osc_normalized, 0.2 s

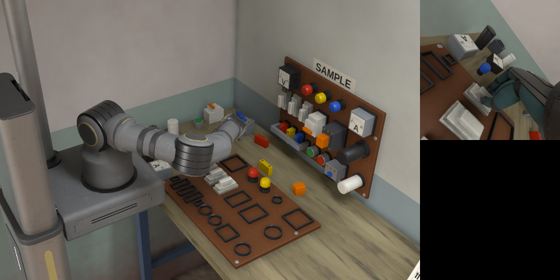R 402 54 45, 0 2 -100, -6 100 2, 9, tips 13 26 104, 14 47 104, 3 47 105. Base. Camera -361 -1138 1081, 45 70 -56, 84 -54 0

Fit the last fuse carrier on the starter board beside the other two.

[-0.002, -0.006, 0.021, 0.000, 0.000, 0.000, 1.00, -0.014, -0.124, 0.059, -0.011, 0.072, 0.040, -0.009, 0.052, 0.029, 0.000, 0.000, 0.000]
